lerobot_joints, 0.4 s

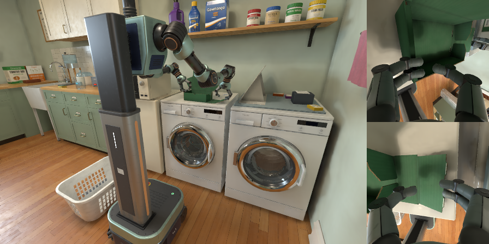R joints 40 15 60 28 -88 85, 663 -314 889, 25 24 -94, 0 -97 -25, 43, tips 0 -29 130, 12 28 131, -12 35 132. L joints 50 -12 47 27 -88 94, 653 -15 934, 5 -58 -81, -12 -81 57, 15, tips 0 17 130, 12 -16 131, -12 -13 129. Torso joints 745. Base. Camera -685 -680 1195, 82 45 -35, 47 -88 -3
{"right_j1.pos": 40.3, "right_j2.pos": 15.1, "right_j3.pos": 59.8, "right_j4.pos": 27.5, "right_j5.pos": -88.1, "right_j6.pos": 85.1, "right_grip.pos": 34, "right_thumb_x.pos": 0.0, "right_thumb_y.pos": -28.7, "right_thumb_z.pos": 129.8, "right_index_x.pos": 11.5, "right_index_y.pos": 28.1, "right_index_z.pos": 130.6, "right_middle_x.pos": -11.5, "right_middle_y.pos": 35.0, "right_middle_z.pos": 132.3, "left_j1.pos": 49.9, "left_j2.pos": -11.9, "left_j3.pos": 46.5, "left_j4.pos": 26.8, "left_j5.pos": -88.1, "left_j6.pos": 94.0, "left_grip.pos": 12, "left_thumb_x.pos": 0.0, "left_thumb_y.pos": 17.3, "left_thumb_z.pos": 129.8, "left_index_x.pos": 11.5, "left_index_y.pos": -16.3, "left_index_z.pos": 131.0, "left_middle_x.pos": -11.5, "left_middle_y.pos": -12.9, "left_middle_z.pos": 129.0, "t1.pos": 745.4, "forward.pos": 0.0, "left.pos": 0.0, "turn_left.pos": 0.0}

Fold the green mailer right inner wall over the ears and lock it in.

{"right_j1.pos": 41.3, "right_j2.pos": 14.9, "right_j3.pos": 61.2, "right_j4.pos": 31.3, "right_j5.pos": -90.4, "right_j6.pos": 86.7, "right_grip.pos": 27, "right_thumb_x.pos": 0.0, "right_thumb_y.pos": -28.5, "right_thumb_z.pos": 130.0, "right_index_x.pos": 11.5, "right_index_y.pos": 27.8, "right_index_z.pos": 130.7, "right_middle_x.pos": -11.5, "right_middle_y.pos": 16.6, "right_middle_z.pos": 126.8, "left_j1.pos": 50.0, "left_j2.pos": -11.6, "left_j3.pos": 43.8, "left_j4.pos": 28.2, "left_j5.pos": -86.0, "left_j6.pos": 92.9, "left_grip.pos": 21, "left_thumb_x.pos": 0.0, "left_thumb_y.pos": 17.3, "left_thumb_z.pos": 129.8, "left_index_x.pos": 11.5, "left_index_y.pos": -19.6, "left_index_z.pos": 133.0, "left_middle_x.pos": -11.5, "left_middle_y.pos": -31.7, "left_middle_z.pos": 138.1, "t1.pos": 744.4, "forward.pos": 0.0, "left.pos": 0.1, "turn_left.pos": 0.0}
